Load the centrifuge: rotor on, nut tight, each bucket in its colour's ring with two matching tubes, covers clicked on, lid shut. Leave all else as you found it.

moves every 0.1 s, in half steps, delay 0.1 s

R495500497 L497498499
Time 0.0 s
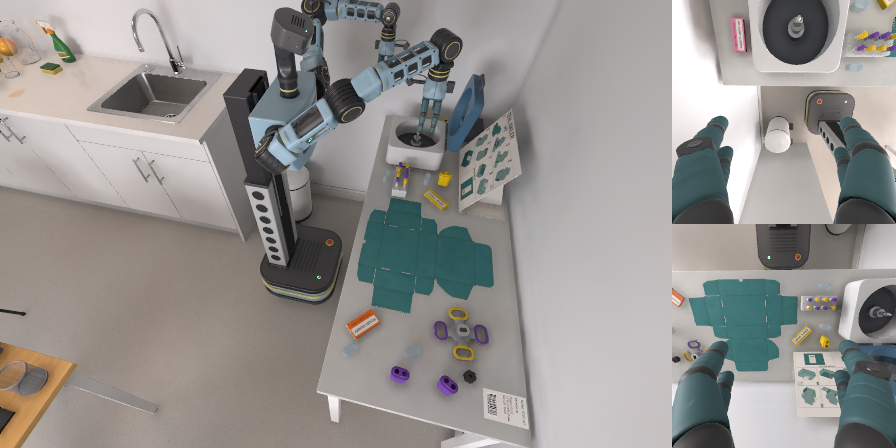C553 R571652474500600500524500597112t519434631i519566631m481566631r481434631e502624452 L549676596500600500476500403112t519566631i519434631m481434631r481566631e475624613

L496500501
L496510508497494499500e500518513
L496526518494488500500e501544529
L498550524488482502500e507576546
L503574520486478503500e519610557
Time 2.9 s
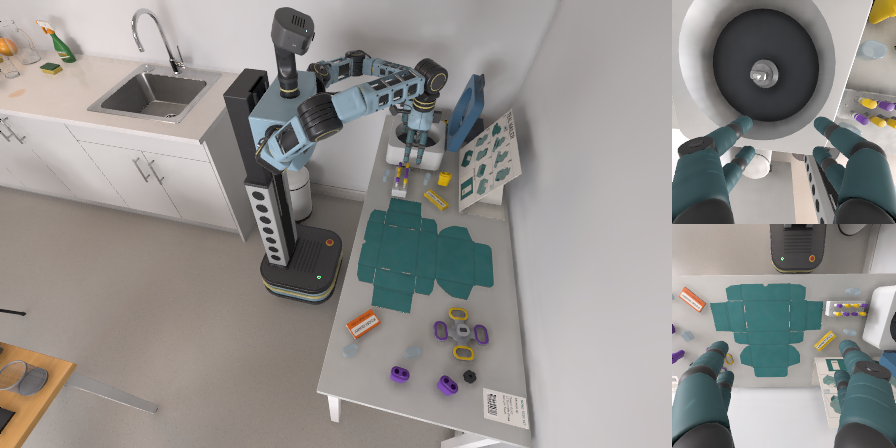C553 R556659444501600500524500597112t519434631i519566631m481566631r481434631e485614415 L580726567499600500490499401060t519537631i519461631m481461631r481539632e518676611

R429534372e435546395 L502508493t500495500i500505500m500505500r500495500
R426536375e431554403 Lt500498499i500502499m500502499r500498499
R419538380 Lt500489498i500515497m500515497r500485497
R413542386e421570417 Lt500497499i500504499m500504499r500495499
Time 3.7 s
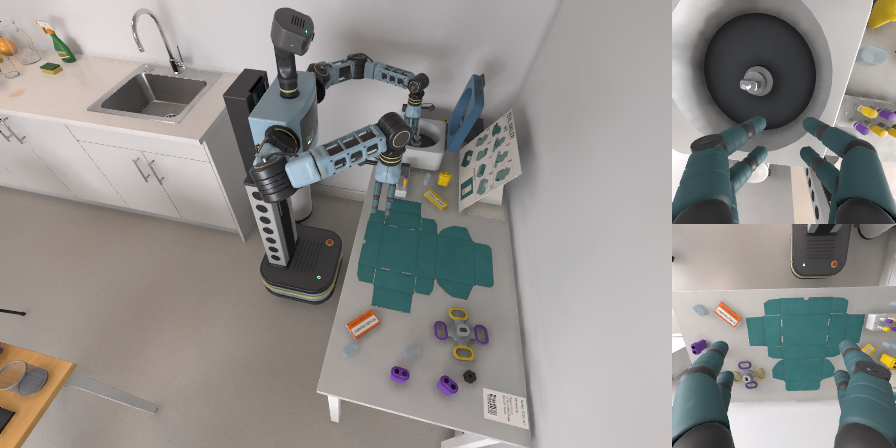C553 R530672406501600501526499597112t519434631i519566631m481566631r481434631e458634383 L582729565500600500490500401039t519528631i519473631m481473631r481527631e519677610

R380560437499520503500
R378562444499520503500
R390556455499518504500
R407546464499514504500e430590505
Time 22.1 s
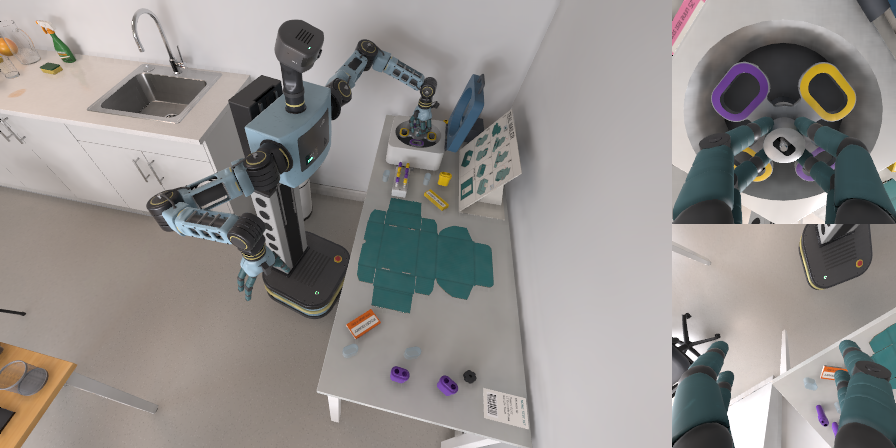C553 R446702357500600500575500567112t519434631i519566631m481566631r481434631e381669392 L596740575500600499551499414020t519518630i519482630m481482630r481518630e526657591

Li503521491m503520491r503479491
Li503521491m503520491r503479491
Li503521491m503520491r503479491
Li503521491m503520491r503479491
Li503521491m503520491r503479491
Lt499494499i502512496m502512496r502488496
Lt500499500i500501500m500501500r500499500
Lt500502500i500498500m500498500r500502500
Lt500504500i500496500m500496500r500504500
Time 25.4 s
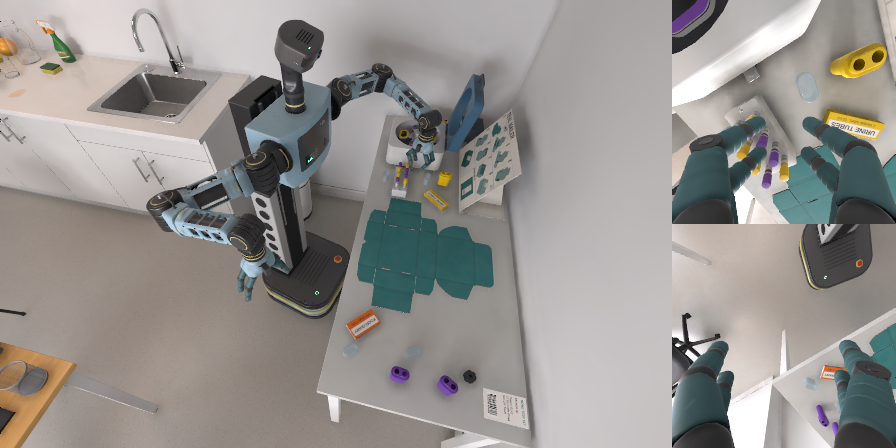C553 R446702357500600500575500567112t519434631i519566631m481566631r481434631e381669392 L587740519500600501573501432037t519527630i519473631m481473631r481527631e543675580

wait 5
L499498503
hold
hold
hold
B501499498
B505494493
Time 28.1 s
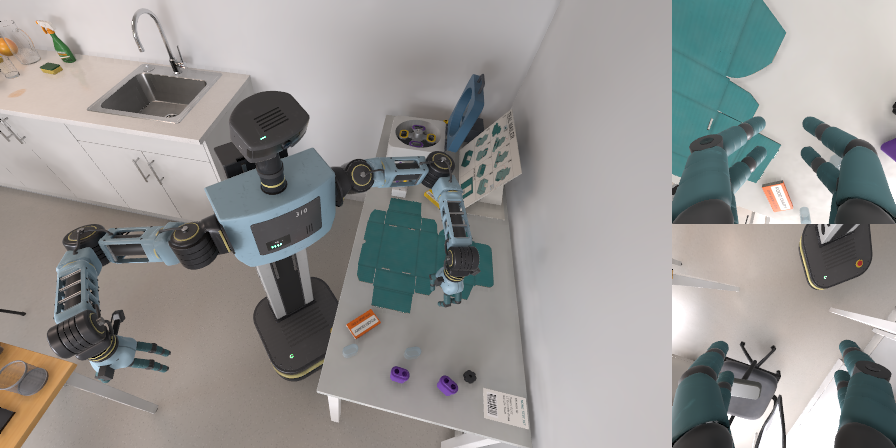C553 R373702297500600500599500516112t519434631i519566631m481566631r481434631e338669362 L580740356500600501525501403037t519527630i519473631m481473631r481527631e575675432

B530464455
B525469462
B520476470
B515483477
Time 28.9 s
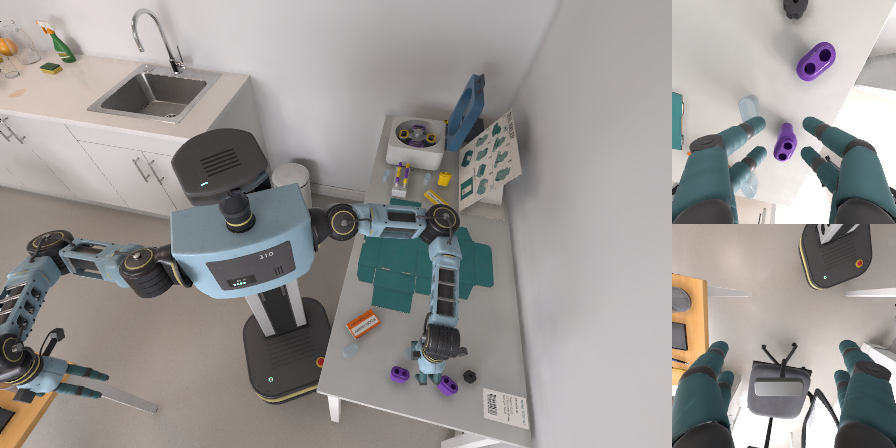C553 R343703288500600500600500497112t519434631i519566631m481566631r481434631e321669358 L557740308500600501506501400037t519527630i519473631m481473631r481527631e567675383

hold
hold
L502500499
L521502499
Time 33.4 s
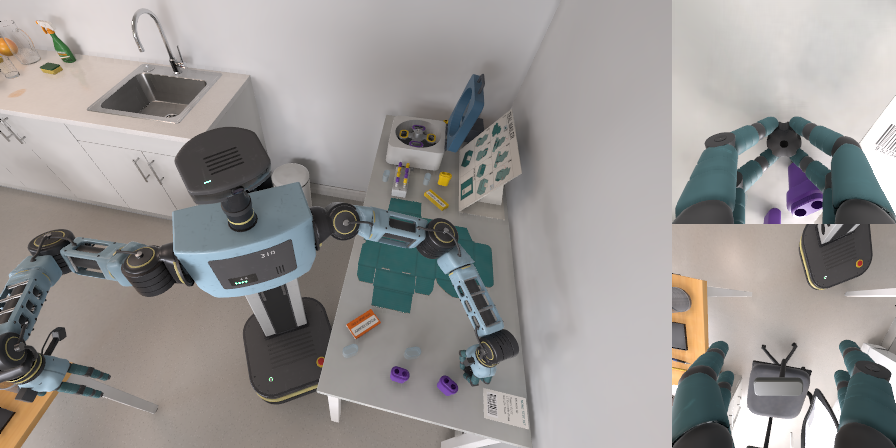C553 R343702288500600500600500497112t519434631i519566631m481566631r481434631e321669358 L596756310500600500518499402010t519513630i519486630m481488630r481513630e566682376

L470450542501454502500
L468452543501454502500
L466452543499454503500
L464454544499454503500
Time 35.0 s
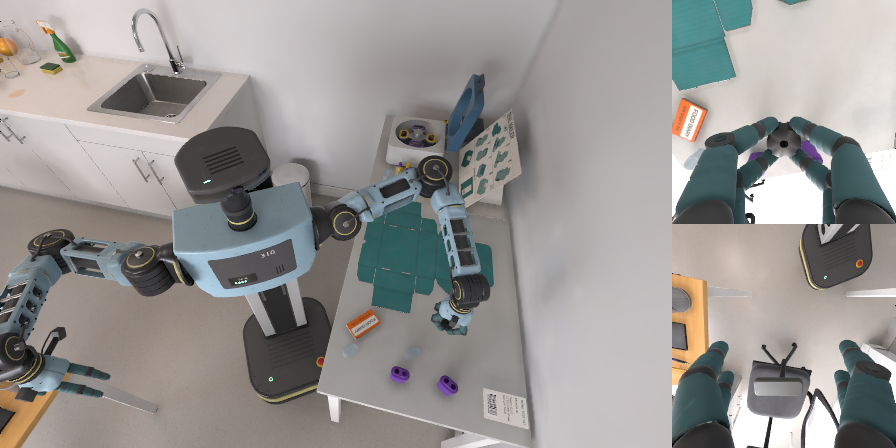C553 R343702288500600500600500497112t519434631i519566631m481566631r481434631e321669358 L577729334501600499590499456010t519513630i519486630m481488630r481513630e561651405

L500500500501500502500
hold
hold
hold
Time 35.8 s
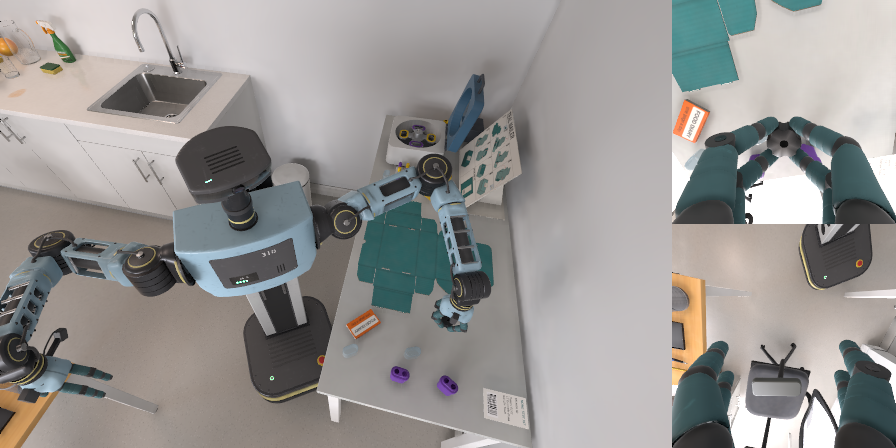C553 R345703288500600500600500499112t519434631i519566631m481566631r481434631e322669358 L578729337500600500591500458010t519513630i519486630m481488630r481513630e562652408

B475525534
B469531541
B464536547
B459540553
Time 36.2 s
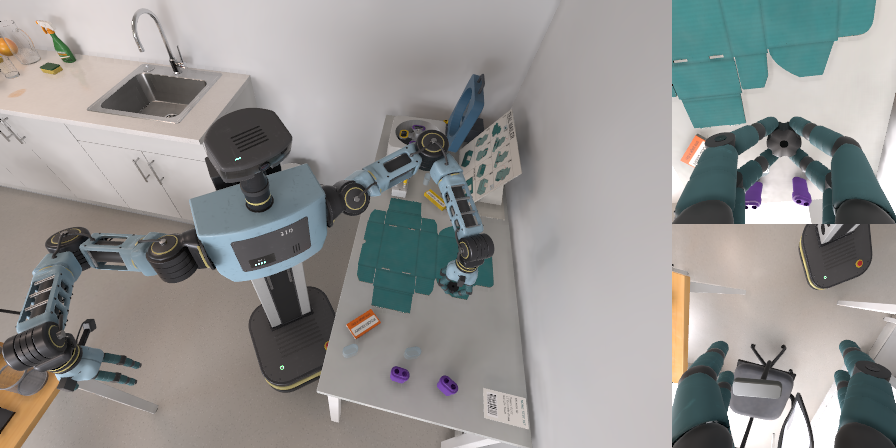C553 R363702294500600500600500509112t519434631i519566631m481566631r481434631e330669361 L589729368500600500595500468010t519513630i519486630m481488630r481513630e565651433

B455543558
B452545562
B450546564
B450548565
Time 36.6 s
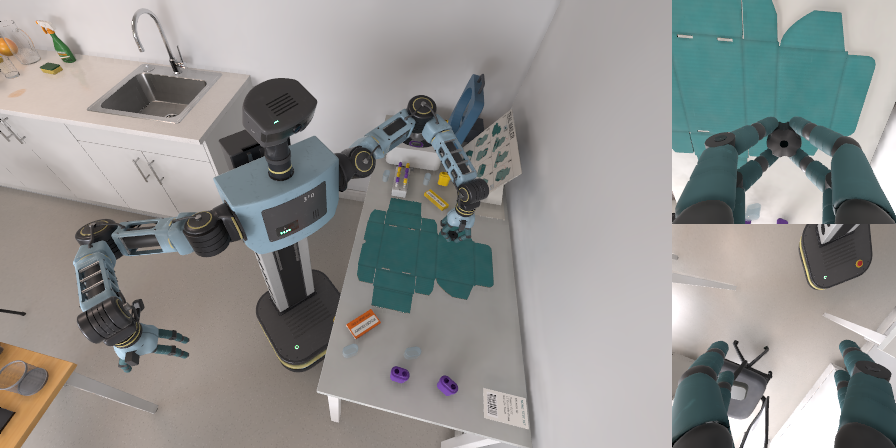C553 R390702307500600500596500527112t519434631i519566631m481566631r481434631e345669367 L599729420500600499599500485010t519513630i519486630m481488630r481513630e564651478

Lt499492497i501516493m501514494r501485493 B450548565
B451547564
B452545562
B455542558
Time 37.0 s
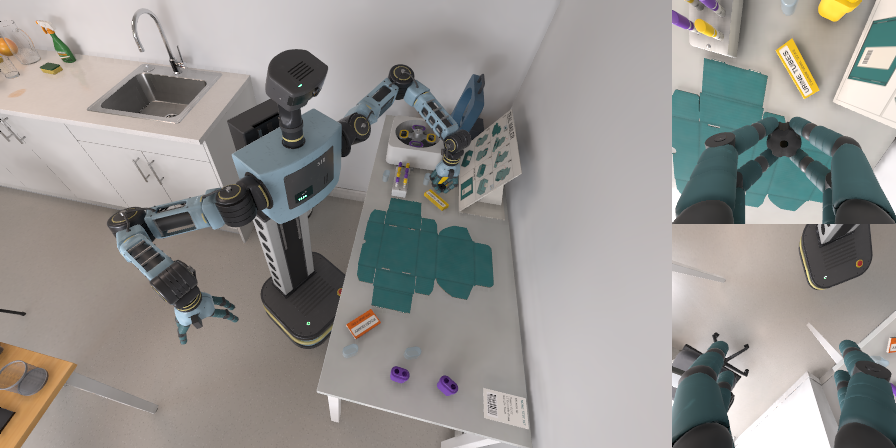C553 R416702327500600500589500545112t519434631i519566631m481566631r481434631e361669376 L600729479500600499600500505010t519513630i519487630m481488630r481513630e553651528

B459539553
B464535547
B469531541
B475525534
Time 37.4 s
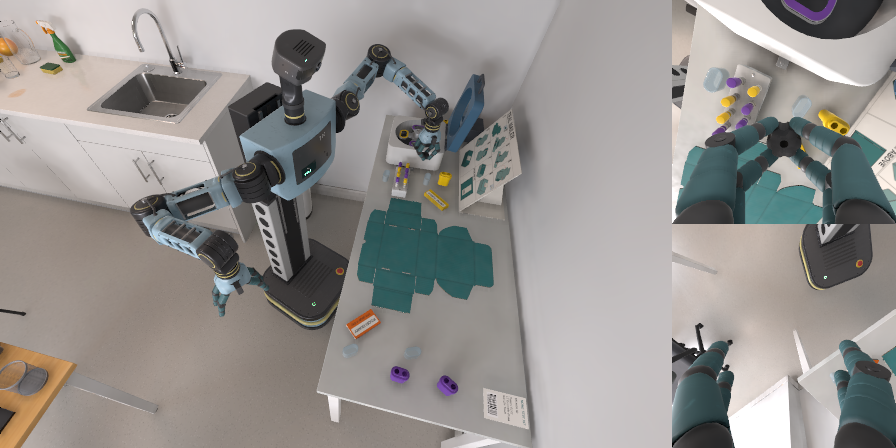C553 R433702346500600499581500558112t519434631i519566631m481566631r481434631e372669386 L591729525501600499598500520010t519513630i519487630m481488630r481513630e537651568

B481519526
B488513517
B494506508
hold
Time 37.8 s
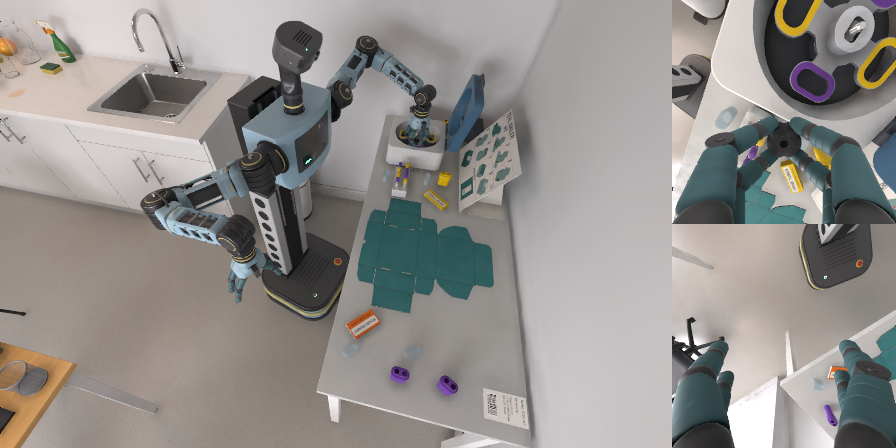C553 R440702356500600499577500564112t519434631i519566631m481566631r481434631e377669392 L585729544501600499596500527010t519513630i519487630m481488630r481513630e527651587

hold
hold
hold
hold
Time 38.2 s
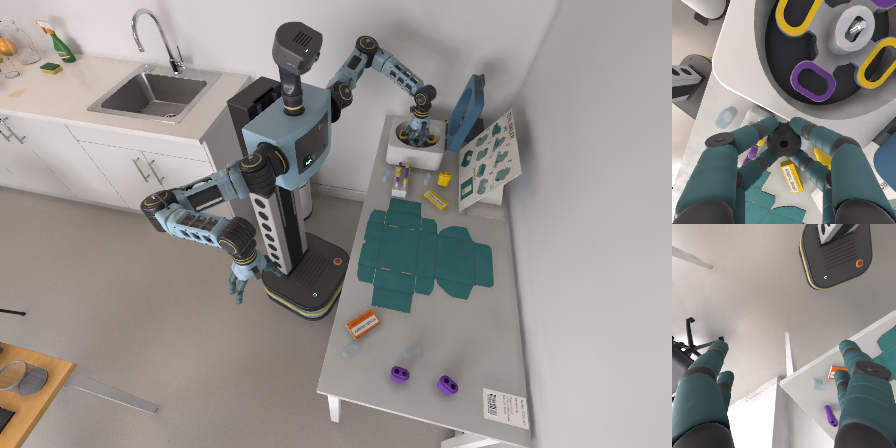C553 R440702354500600500577500564112t519434631i519566631m481566631r481434631e377669392 L585729543501600500596500527010t519513630i519487630m481488630r481513630e526651587

L503498522
L509498539
L517496568500498500500
L524494589
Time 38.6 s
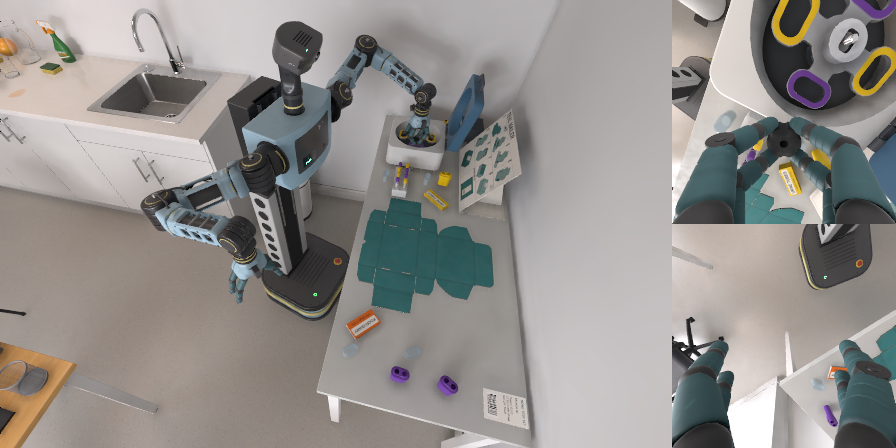C553 R440702355500600500577500564112t519434631i519566631m481566631r481434631e377669392 L586729547500600499596500527010t519513630i519487630m481488630r481513630e525651587

L528494607500496500500
L528494615
L527494611502496499500
L526496603501496497500
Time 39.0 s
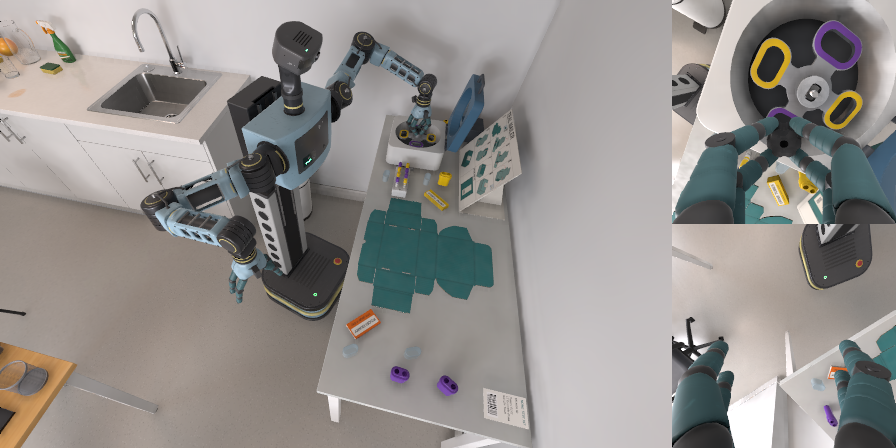C553 R440702355500600500577500564112t519434631i519566631m481566631r481434631e377669392 L591728565500600499596500528010t519513630i519487630m481488630r481513630e523648588

L518502578
L512506555
L506506530
L502504512
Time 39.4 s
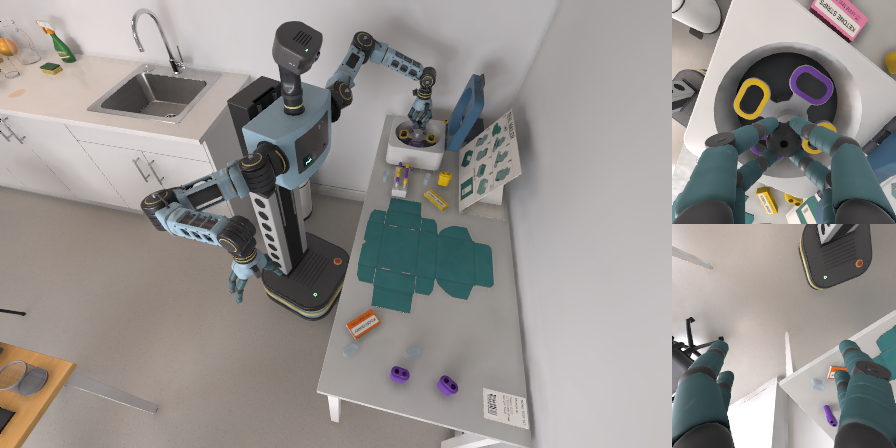C553 R440702355500600500577500564112t519434631i519566631m481566631r481434631e377669392 L594729577501600499595500530010t519513630i519487630m481488630r481513630e522648588

hold
hold
hold
Li501516493m501514494r501485494
Li501516493m501514494r501485494
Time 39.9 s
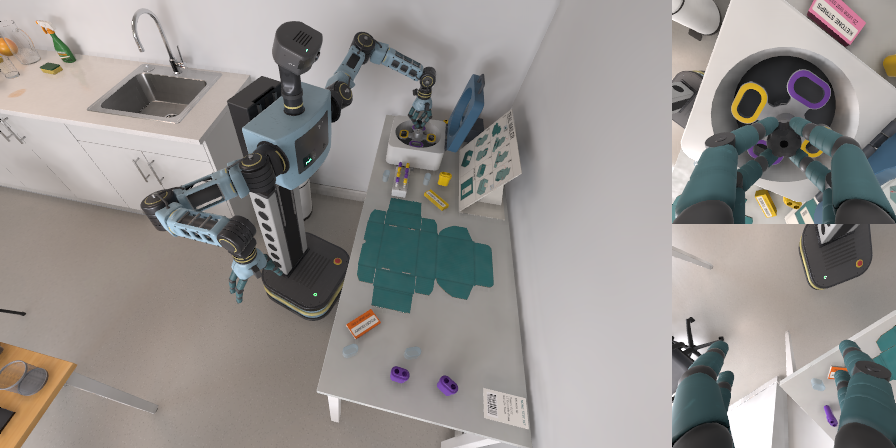C553 R440702355500600500577500564112t519434631i519566631m481566631r481434631e377669392 L594729578501600499595499530010t519513630i519487630m481488630r481513630e522648588

L499498498i501516493m501514494r501485494
Li501516493m501514494r501485494
Lt499493497i501516492m501514493r501485493
Li501516492m501514493r501485493
Li501516493m501514494r501485494
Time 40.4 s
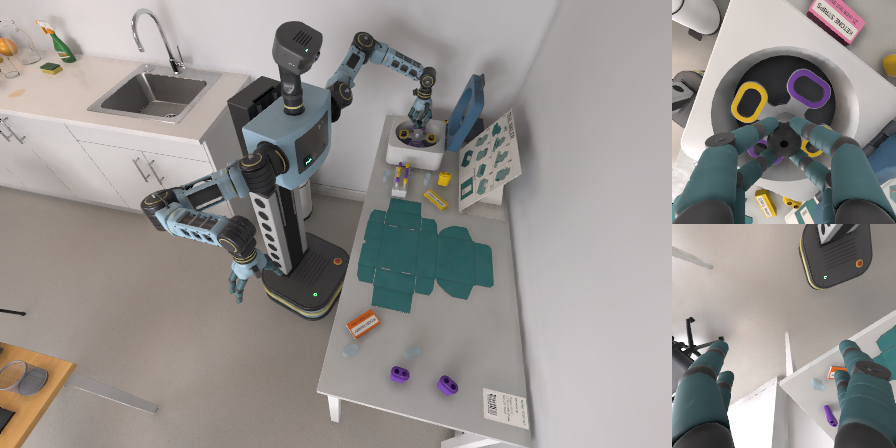C553 R440702355500600500577500564112t519434631i519566631m481566631r481434631e377669392 L594729578501600500595499530010t519513630i519487630m481488630r481513630e523648588

hold
hold
L504508488
L509516478497500499500
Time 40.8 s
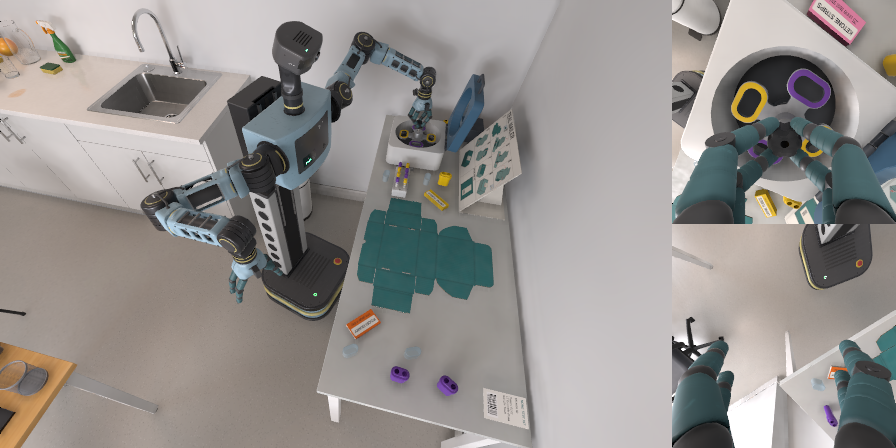C553 R440702355500600500577500564112t519434631i519566631m481566631r481434631e377669392 L594729578501600500595499530010t518514630i519487630m481488630r481513630e523648588

L510524480
L504526488
L501524496499500498500t500491497i501515493m501513494r501485493
L497520499
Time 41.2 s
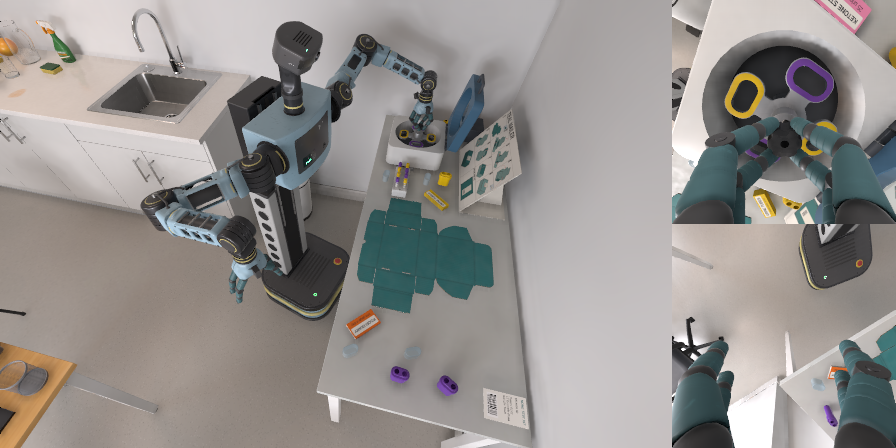C553 R440702355500600500577500564112t519434631i519566631m481566631r481434631e377669392 L596732575501600499595499530010t518514630i519487630m481488630r481513630e525650588

L497512499
L499506498
hold
hold
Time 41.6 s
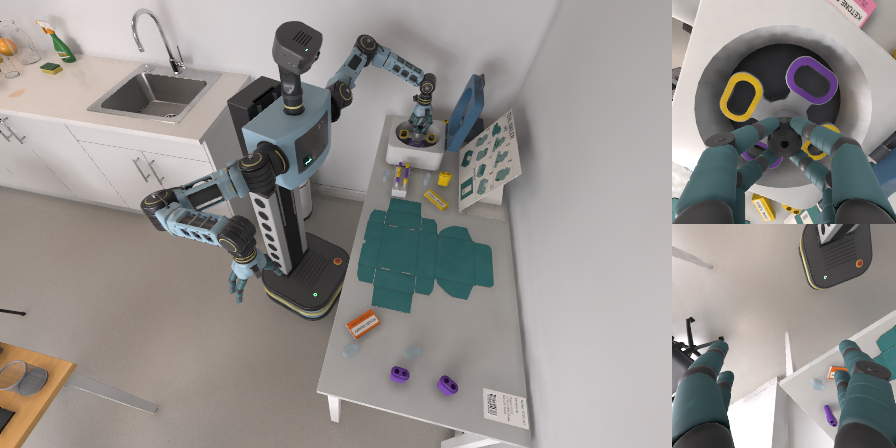C553 R440702355500600500577500564112t519434631i519566631m481566631r481434631e377669392 L596735575502600499595498530010t519514630i519487630m481488630r481513630e525651588

L499502498500520500500t499490497i501516493m501514494r501483493
L499502498500546500500t499490496i501517492m501515493r501482492
L499502498500580500500i501518491m501515493r501482491
L497502499498606501500t499490496i501518491m501515493r501482491
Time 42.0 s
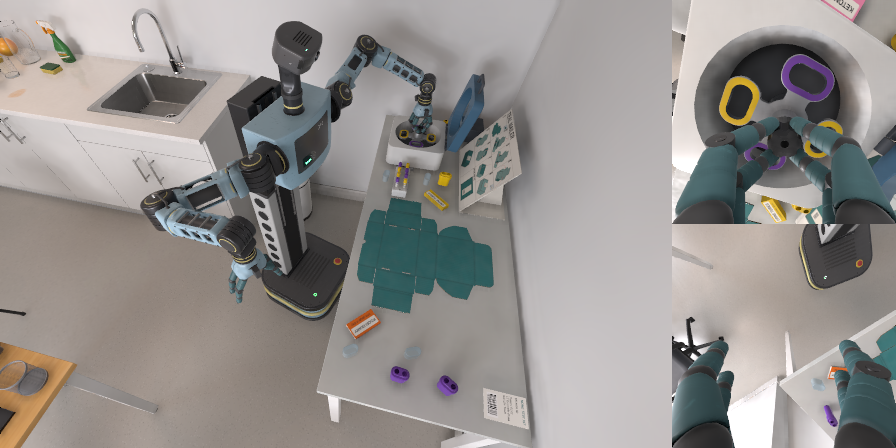C553 R440702355500600500577500564112t519434631i519566631m481566631r481434631e377669392 L596735575502600499599498516010t519514630i519487630m481488630r481513630e525651588

L498502501498622501500e501512502
L498502501500630500500
L498502501500634500500
L498502501500634500500
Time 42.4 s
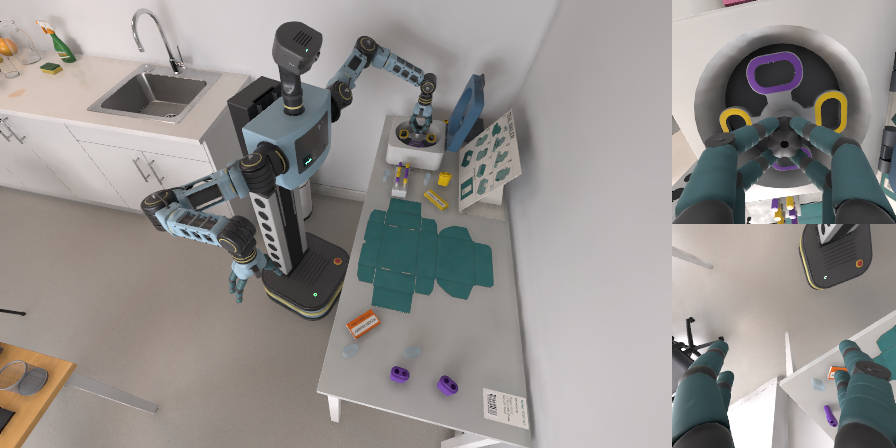C553 R440702355500600500577500564112t519434631i519566631m481566631r481434631e377669392 L596735575501600498587498450010t519513630i519487629m481488630r481513630e525652588

L498502501500634500500
L500502500500634500500
L500502500500634500500
L500502500501634502500
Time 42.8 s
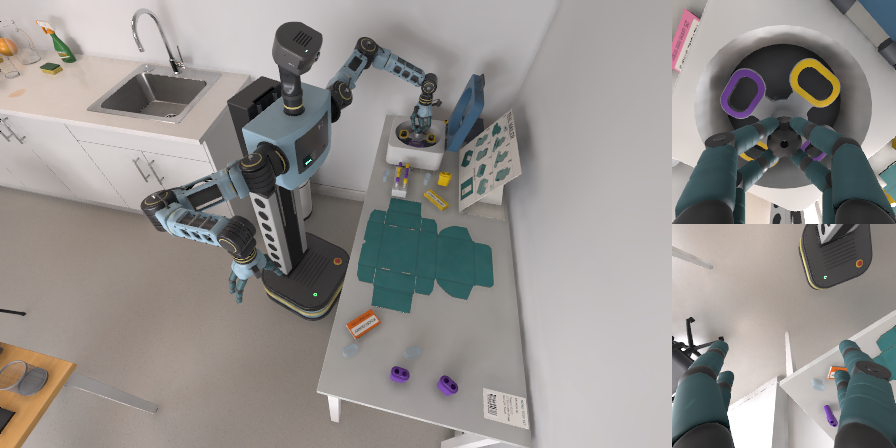C553 R440702355500600500577500564112t519434631i519566631m481566631r481434631e377669392 L596735575499600498529499404010t519513630i519487629m481488630r481512630e526653588

L500502500501634502500
L500502500501634502500
L500502500500634500500e501510502
L500502500500634500500
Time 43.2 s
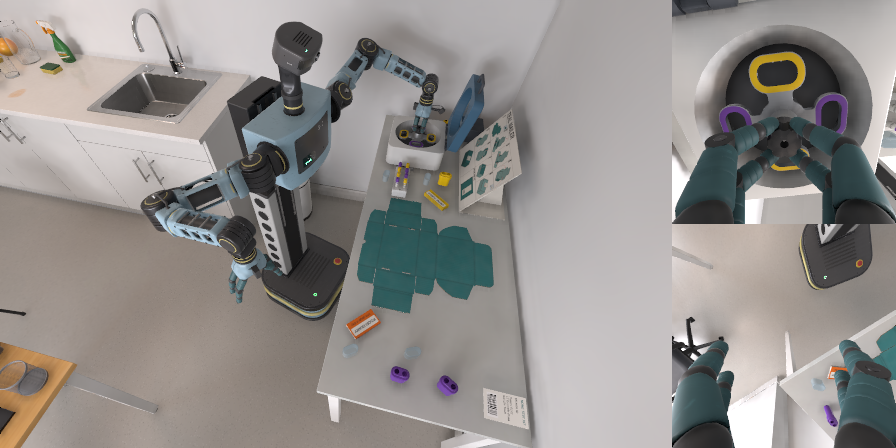C553 R440702355500600500577500564112t519434631i519566631m481566631r481434631e377669392 L596735575498600500455499411010t519513630i519487629m481488630r481512630e526654587

L500502500500634500500
L500502500501632502500
L500502500501618502500
L500502500501598502500
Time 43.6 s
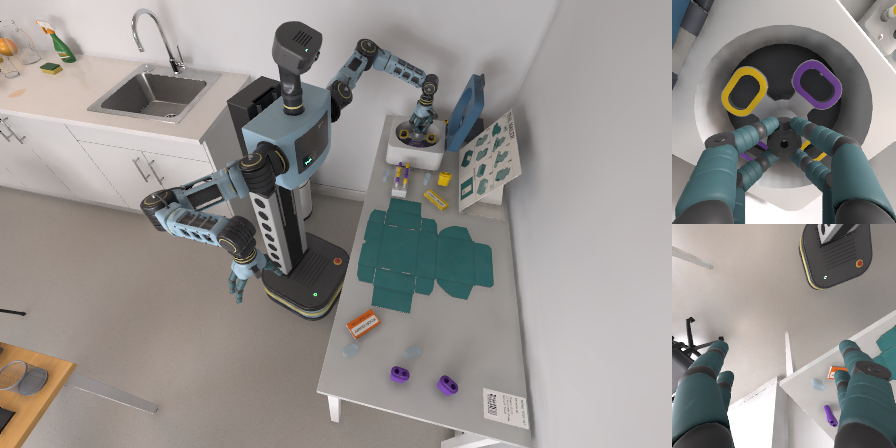C553 R440702355500600500577500564112t519434631i519566631m481566631r481434631e377669392 L596735576498600501406499466010t519513630i519487629m481488630r481512630e526655588

L500502500500564500500
L500502500500534500500
hold
hold
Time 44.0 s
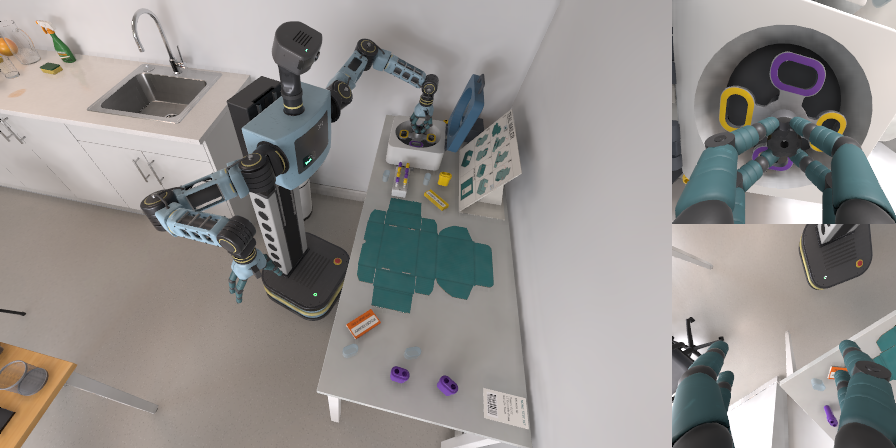C553 R440702355500600500577500564112t519434631i519566631m481566631r481434631e377669392 L596735575499600502400499500010t519513630i519487629m481488630r481512630e526655588

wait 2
Lt500495498i501509496m501508497r501491496
Lt500500499i500501500m500501500r500501500
Lt500502500i500498500m500498500r500502500
Lt500504500i500496500m500496500r500504500
Lt500504500i500496500m500496500
Lr500503500
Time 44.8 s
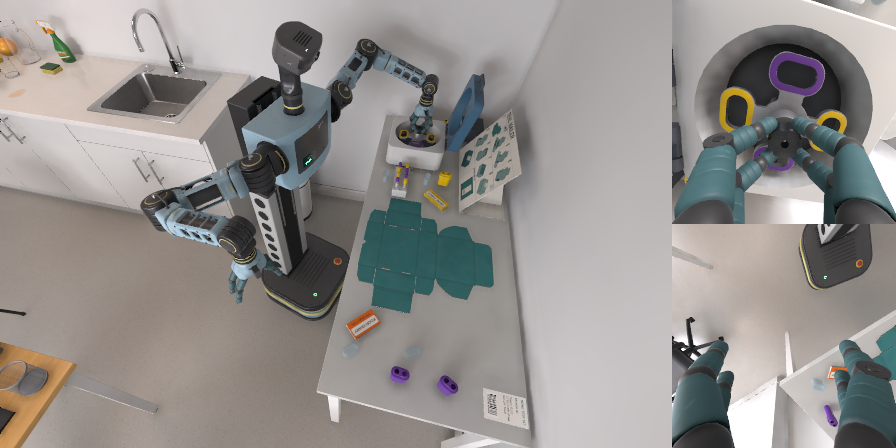C553 R440702355500600500577500564112t519434631i519566631m481566631r481434631e377669392 L596735575499600502400499501015t519516630i519485630m481486630r481515630e526655588

Lm500498500
Li500498500m500497500r500503500
L497498499500488500500t500502501i500498501m500496501
L497500499500468500500i500497501r500503501
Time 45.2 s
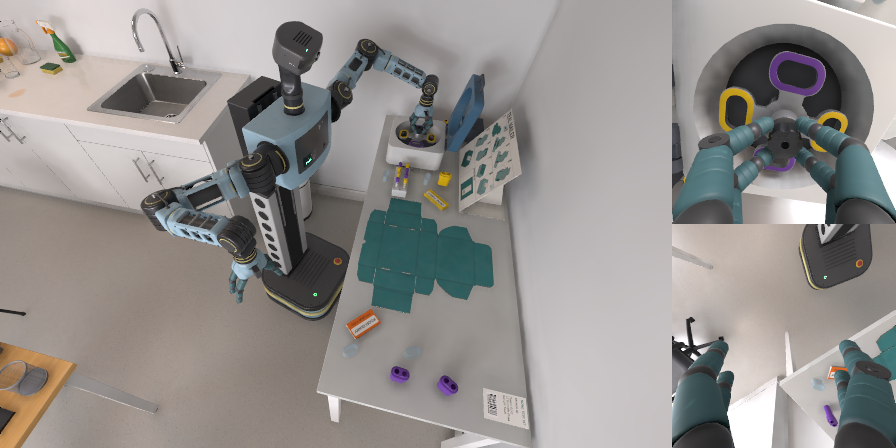C553 R440702355500600500577500564112t519434631i519566631m481566631r481434631e377669392 L596735576499600502400499501021t519519630i519481630m481482630r481519630e526655588

L498500501500438500500m500497501
L498500501500408500500
L498498501500386500500t500501500
L498498501500374500500
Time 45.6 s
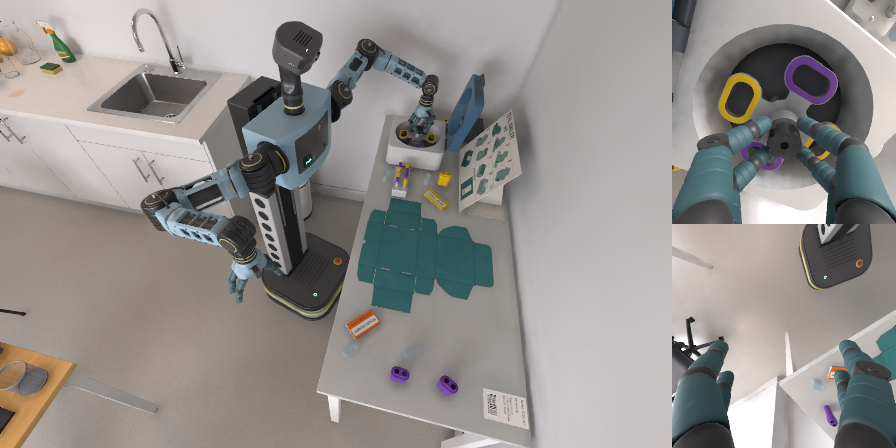C553 R440702355500600500577500564112t519434631i519566631m481566631r481434631e377669392 L596736575498600501407498464025t519521631i519479631m481479631r481521631e526655588

L496498501500368500500e494500502
L496498501500368500500
L496498499500368500500
L497498499500368500500
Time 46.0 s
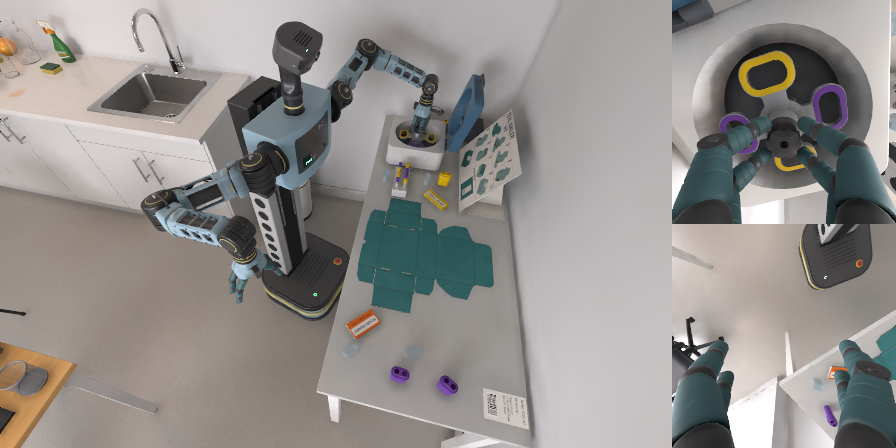C553 R440702355500600500577500564112t519434631i519566631m481566631r481434631e377669392 L596735576497600499456498410026t519521631i519479631m481479631r481521631e526654588

L497498499498366501500
L497498499498366501500
L498498501500366500500
L499498498500368500500e494496502
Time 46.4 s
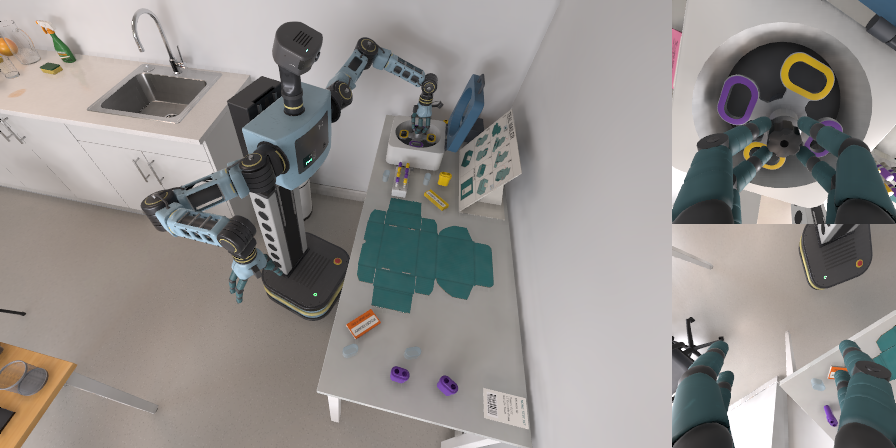C553 R440702355500600500577500564112t519434631i519566631m481566631r481434631e377669392 L595735575498600497530498405026t519521631i519479631m481479631r481521631e526653588

L499498498500368500500
L499500498498368501500
L497500499499368503500
L497498499499366503500
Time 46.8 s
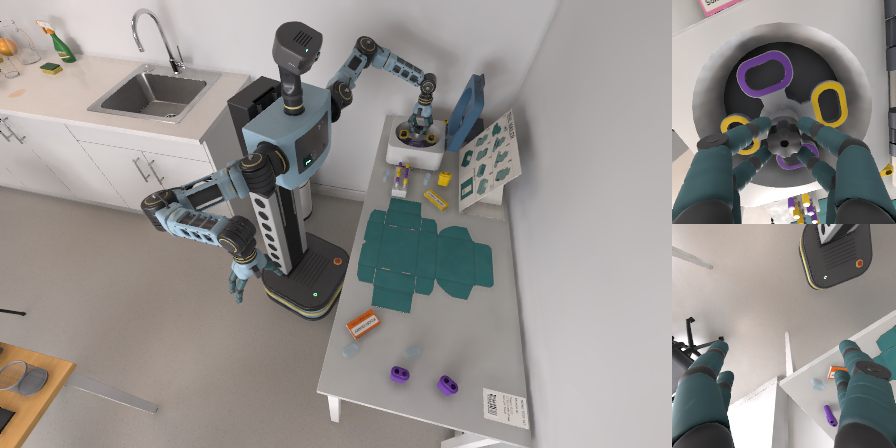C553 R440702355500600500577500564112t519434631i519566631m481566631r481434631e377669392 L596735575501600496587497452026t519521631i519479631m481479631r481521631e525652588

L500498500499366503500
L500498500499366503500
L499498498499368503500e498498501
L499498498499368503500
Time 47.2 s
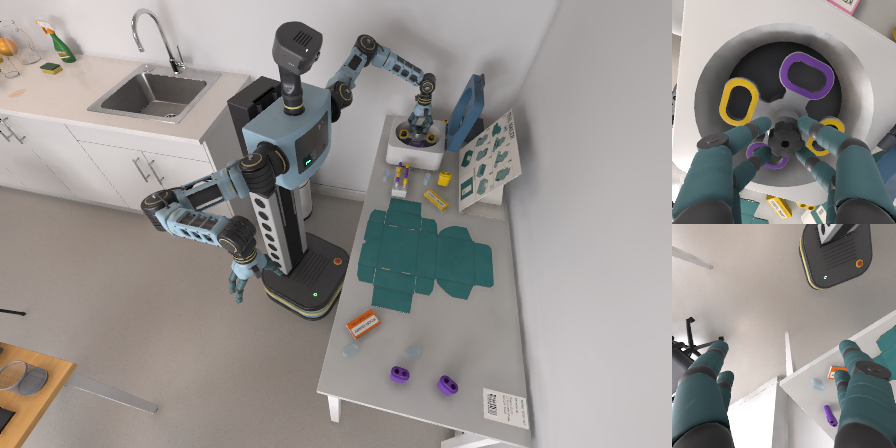C553 R440702355500600500577500564112t519434631i519566631m481566631r481434631e377669392 L596735575502600497597499526026t519521631i519479631m481479631r481521631e525651588

L499498498501368502500
L500500500499368503500
L500500500499366503500
L500498500499366503500
